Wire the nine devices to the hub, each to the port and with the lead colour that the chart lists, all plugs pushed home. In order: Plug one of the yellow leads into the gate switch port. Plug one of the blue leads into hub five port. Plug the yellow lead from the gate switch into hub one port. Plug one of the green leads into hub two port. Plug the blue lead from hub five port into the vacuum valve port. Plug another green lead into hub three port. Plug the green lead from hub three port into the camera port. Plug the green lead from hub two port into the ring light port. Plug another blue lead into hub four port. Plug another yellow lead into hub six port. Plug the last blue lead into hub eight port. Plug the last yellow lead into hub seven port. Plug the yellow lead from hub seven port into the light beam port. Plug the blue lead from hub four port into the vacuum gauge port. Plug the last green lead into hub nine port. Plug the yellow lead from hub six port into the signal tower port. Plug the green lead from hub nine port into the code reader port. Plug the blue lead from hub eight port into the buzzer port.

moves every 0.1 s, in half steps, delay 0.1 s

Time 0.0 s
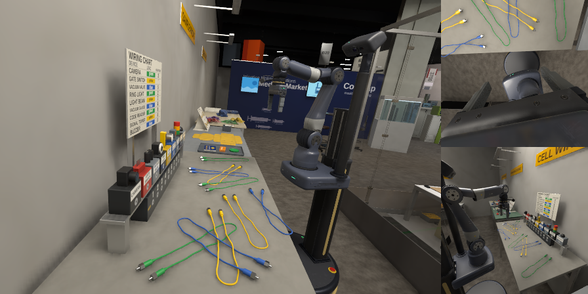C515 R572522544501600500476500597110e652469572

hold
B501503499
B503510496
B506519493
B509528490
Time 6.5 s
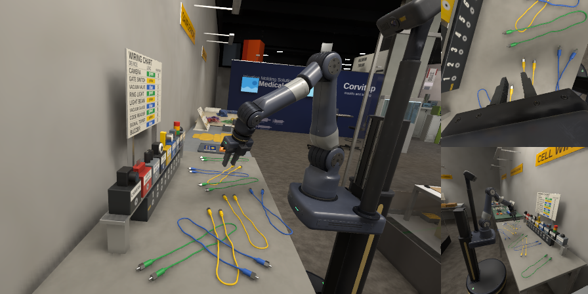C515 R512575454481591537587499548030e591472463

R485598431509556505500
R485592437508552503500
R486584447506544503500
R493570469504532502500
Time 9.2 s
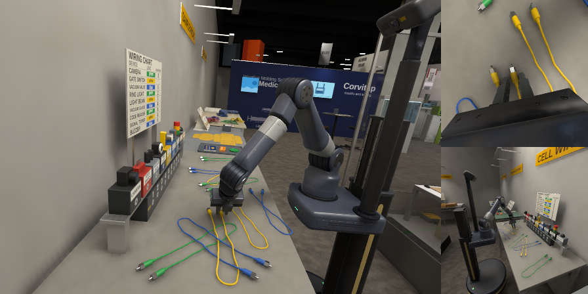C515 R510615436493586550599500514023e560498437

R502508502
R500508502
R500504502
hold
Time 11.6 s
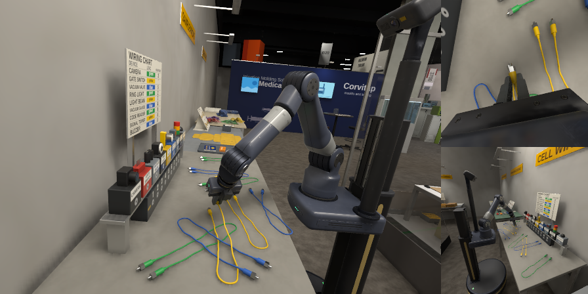C515 R502602433480586546591500541012e565492440

R425460472500426502500
R426460470500424502500
R424458468500424502500
R426460470500428500500
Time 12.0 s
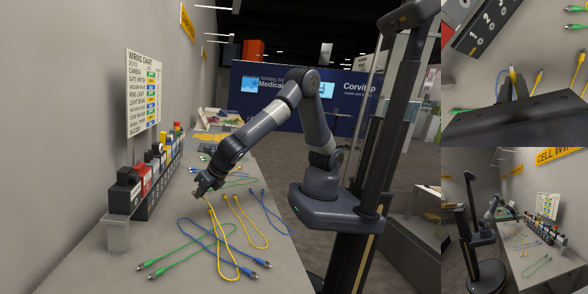C515 R485594426458586528555500584012e567489444

R423464472500434500500
R417472481500450502500
R418482489500466502500
R431490495500482500500
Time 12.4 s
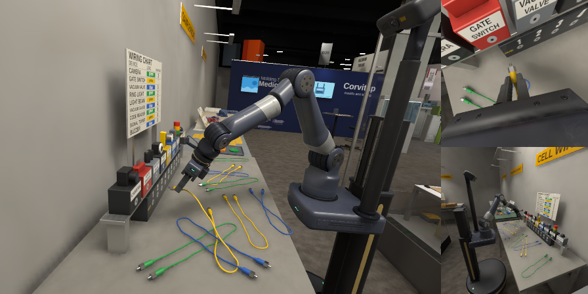C515 R468587420449586506511500599012e563490448

R448494502
R472496503
R494498503500500502500
hold
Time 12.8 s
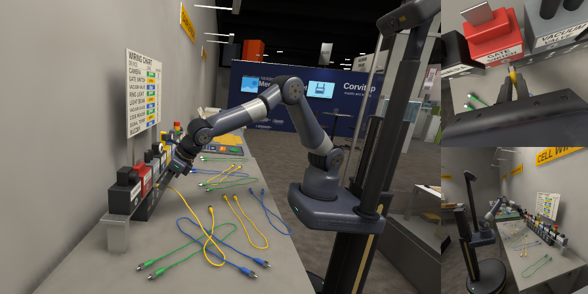C515 R456586419450586502503500600012e556496449

R502498502
hold
hold
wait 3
R503498494500500498500
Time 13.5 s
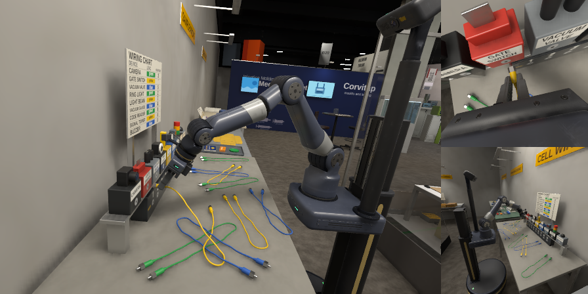C515 R456586419449586502503500600012e556496448

R503500488499498494500
R499500492
R494500499
R490496503
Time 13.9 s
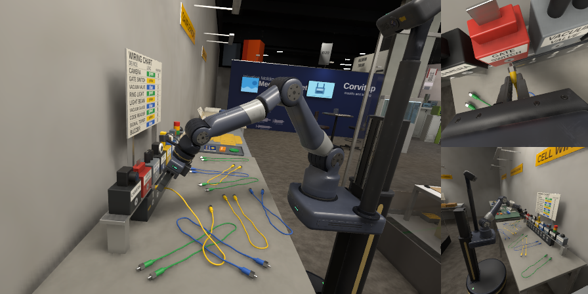C515 R455586417451587501502500600012e555497448

R488496503
R488496503500500502500
R486496503
R484496504
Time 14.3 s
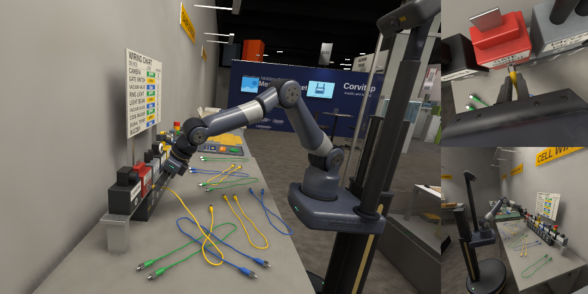C515 R453586417451587501502500600012e554499447

R482496504
R482496504498500504500
R484494504
hold
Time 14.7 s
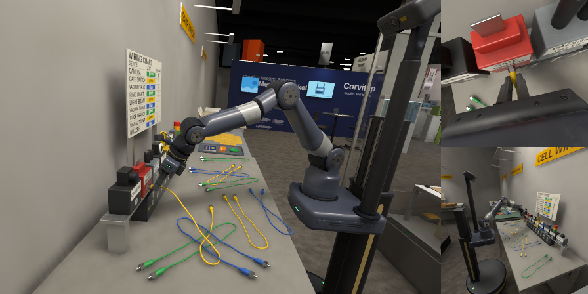C515 R452586417452588501502500600012e552500447

hold
hold
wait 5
R494496503500500504500
R500496502500500502514
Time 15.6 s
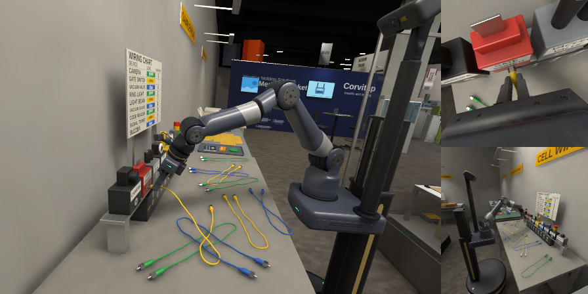C515 R452586417452588501502500600012e552501447

R502496502500500500512
R502498504
hold
R504494502
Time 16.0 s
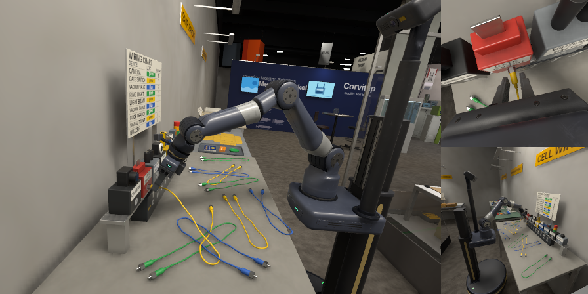C515 R451586417452588501502500600024e552500447

R516474500
R534456498500496500500
R557456486500474500500
R573476472500450500506
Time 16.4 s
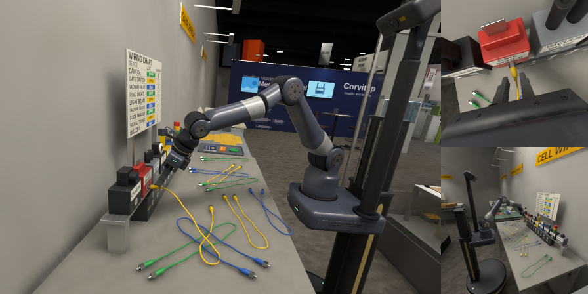C515 R456580416452588499498500600024e556496448

R580502461500432500500
R582520457500424500500
R584528457500422500500
R584528459498422500500
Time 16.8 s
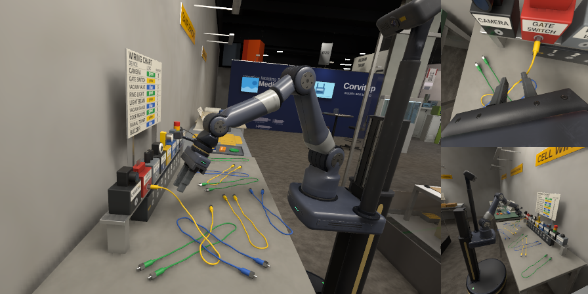C515 R474581408459588476448499586030e566487452

R586528459498420500500
R590528456500416500500
R594532454500412498500
R594532458498414498500
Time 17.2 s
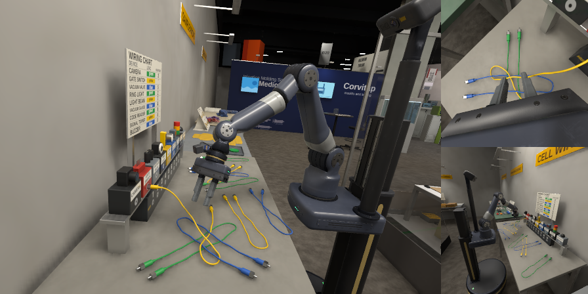C515 R493587398479588456409499540030e568485453

R594532460498414498500
R598532459500412498500
R598534461500414498500
R595536464498416498500
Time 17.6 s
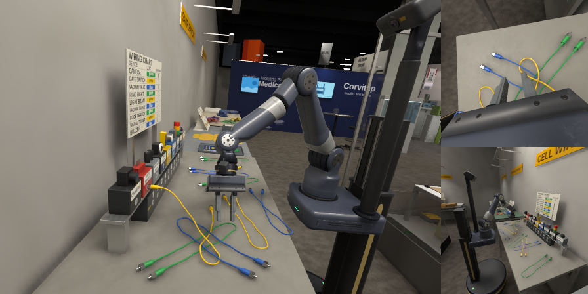C515 R514595389511587452403500477030e566488449

R587536467498422498500
R583536469500428500500
R564536475500448500500
R544534483500468498500
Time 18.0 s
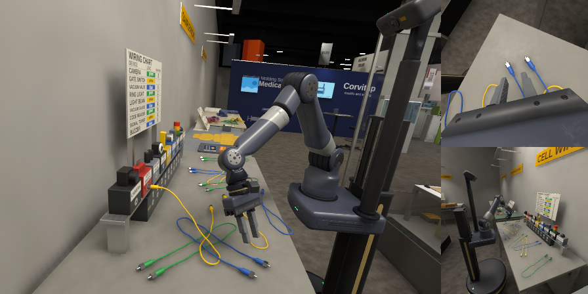C515 R530602382533587463427500432030e564493439

R523522491500484498500
R508504499
R502498502
hold
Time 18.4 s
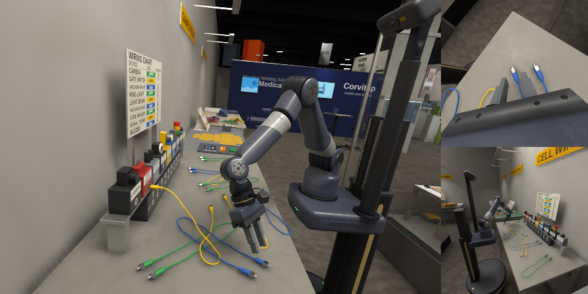C515 R536607380539587469438500422030e563496435

R502502500500500500493
R508518495500494500500
R513536491500490502500
R509536493500492502500
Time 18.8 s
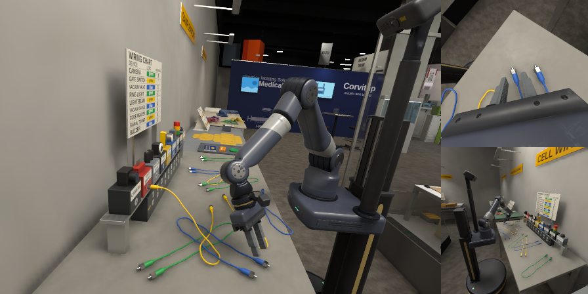C515 R537610379540587470440500420030e563498434

R504526500
R502518504498500500500
R502514504
R500512502
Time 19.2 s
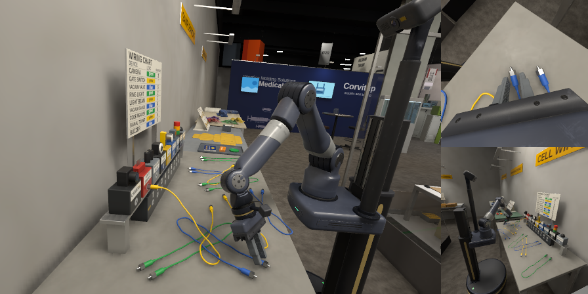C515 R538616378541587471442500419023e561501431

R500508500
R502508500
R502508502
hold
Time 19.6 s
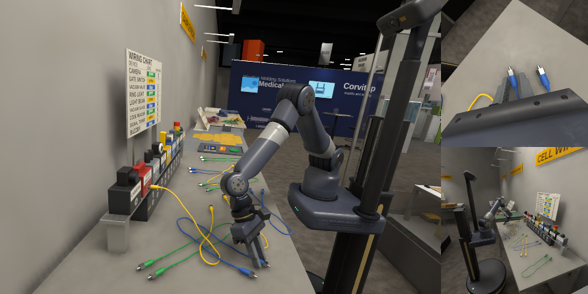C515 R538618378540587471442500419024e560503431

R502506502500500500477
hold
hold
hold
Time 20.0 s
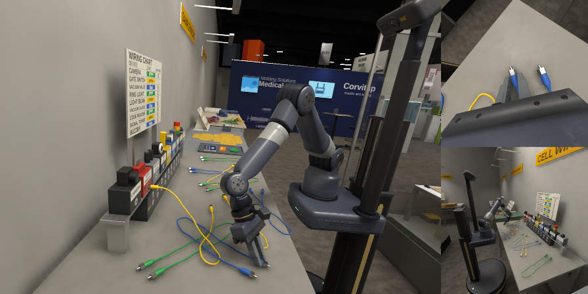C515 R538618378541587471442500419016e560503431

hold
hold
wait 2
R500498502
hold
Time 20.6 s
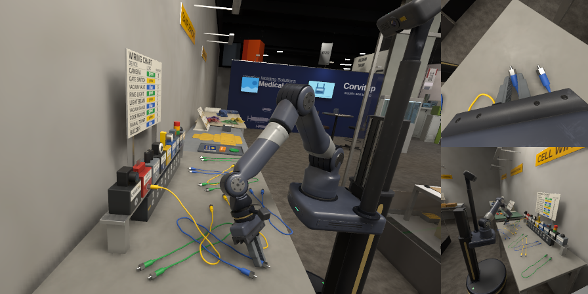C515 R538618378541587471442500419015e560503431

hold
hold
R502498502500500500511
hold
